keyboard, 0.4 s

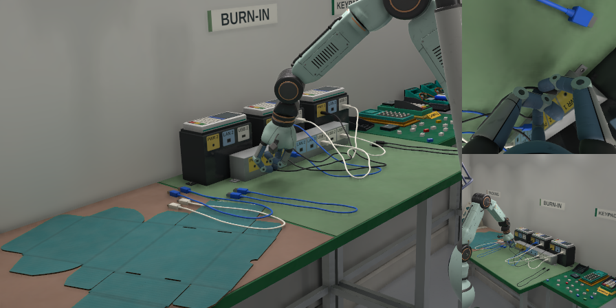R 81 508 1588, -20 96 21, -68 -29 67, 13, tips 0 27 98, 9 2 130, -8 2 129. Base. Camera 1338, -2 27 96, 100 6 0

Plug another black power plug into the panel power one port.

> a14 f2 w14 k1 e1 x13
